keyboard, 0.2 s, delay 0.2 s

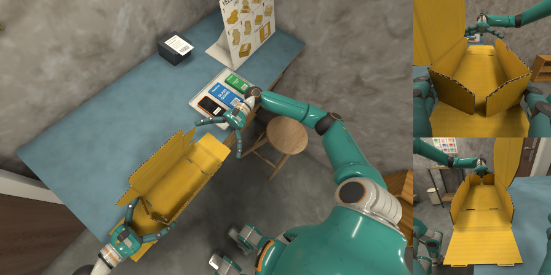R 104 650 287, -61 29 -74, -77 -1 63, 126, tips 0 -98 130, 12 99 130, -12 101 130. L -92 670 46, 62 27 73, 76 1 -65, 126, tips 0 70 146, 12 -77 144, -12 -75 145. Base. Camera 1552, 10 90 42, 99 -11 0

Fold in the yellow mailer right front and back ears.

R> a3 f2 s5 thumb 0 6 5 index 0 -7 5 middle 0 -8 5 L> x11
